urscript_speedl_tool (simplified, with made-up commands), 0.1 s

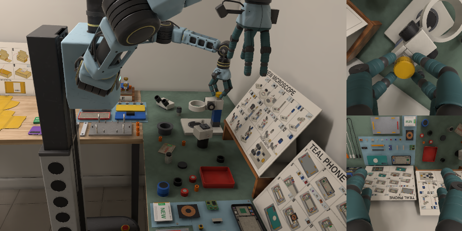R 190 189 679, 0 100 0, -12 0 99, 112, tips 19 -66 131, 19 66 131, -19 66 131, -19 -66 131. L 264 531 1304, 1 100 1, -79 0 61, 24, tips 19 20 131, 19 -20 131, -19 -20 131, -19 20 131. Base. Camera 1530, 3 46 89, 100 -7 0

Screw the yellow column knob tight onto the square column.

right: speedl(in_tool([0.000, 0.000, 0.000, 0.00, 0.00, 0.00]), a=5)
right: rq_move(0)
right: set_thumb([0.000, 0.000, 0.000])
right: set_index([0.000, 0.000, 0.000])
right: set_middle([0.000, 0.000, 0.000])
right: set_ring([0.000, 0.000, 0.000])
left: speedl(in_tool([0.000, 0.000, 0.000, 0.00, 0.00, 0.09]), a=5)
left: rq_move(225)
left: set_thumb([0.000, 0.000, 0.000])
left: set_index([0.000, 0.000, 0.000])
left: set_middle([0.000, 0.000, 0.000])
left: set_ring([0.000, 0.000, 0.000])
set_base([0.000, 0.000, 0.00])
